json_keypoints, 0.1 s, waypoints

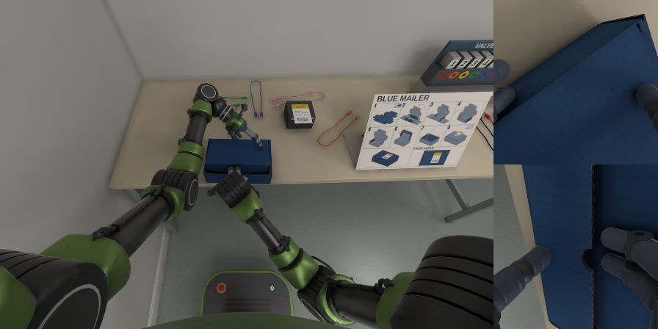R 478 43 872, 79 3 -61, 61 3 79, 40, tips 0 -29 145, 12 28 147, -12 28 147. L 642 -5 888, -1 -43 -90, -58 -73 35, 100, tips 0 59 146, 12 -59 147, -12 -57 146. Base. Head 0 58. Camera 102 1 1576, 53 0 -85, 0 -100 0
{"right": {"points": [382.6, 39.2, 945.3, 459.3, 41.9, 848.3, 495.9, 43.8, 896.0], "thumb": [0.0, -29.2, 145.4], "index": [11.5, 28.0, 146.5], "middle": [-11.5, 28.0, 146.8]}, "left": {"points": [643.6, 46.3, 996.4, 607.1, -49.1, 909.2, 676.8, 39.4, 866.5], "thumb": [0.0, 59.3, 145.9], "index": [11.5, -59.1, 146.8], "middle": [-11.5, -57.4, 146.2]}, "base": [0.0, 0.0, 0.000], "head": [0.002, 1.014]}

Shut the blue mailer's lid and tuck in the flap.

{"right": {"points": [376.1, 38.8, 945.8, 452.5, 42.7, 848.2, 490.3, 44.8, 897.7], "thumb": [0.0, -29.7, 145.3], "index": [11.5, 28.4, 146.6], "middle": [-11.5, 34.1, 147.8]}, "left": {"points": [642.6, 40.4, 993.3, 604.7, -47.7, 900.2, 677.5, 37.7, 864.3], "thumb": [0.0, 57.5, 146.5], "index": [11.5, -59.1, 146.1], "middle": [-11.5, -57.3, 147.4]}, "base": [-0.5, -0.2, 0.000], "head": [-0.001, 1.013]}
